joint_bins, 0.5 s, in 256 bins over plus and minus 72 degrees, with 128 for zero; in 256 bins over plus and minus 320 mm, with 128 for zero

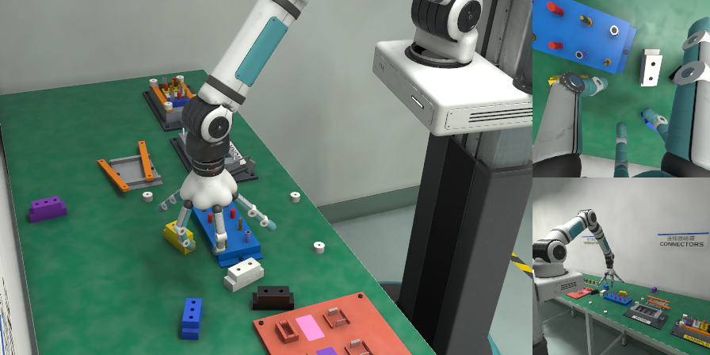R joints -21 52 88 0 40 -40, 611 211 100, -1 -1 -100, 48 88 -1, 74, tips 0 -46 147, 113 -37 129, 26 36 146, -26 36 146, -113 -37 129. Torso joints 783. Base. Camera 797 1233 884, -23 -81 -53, -97 26 3

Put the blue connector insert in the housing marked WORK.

117 156 79 128 148 147 120 128 128 128 128 128 128 128 128 128 128 128 128 128 128 128 128 128 128 128
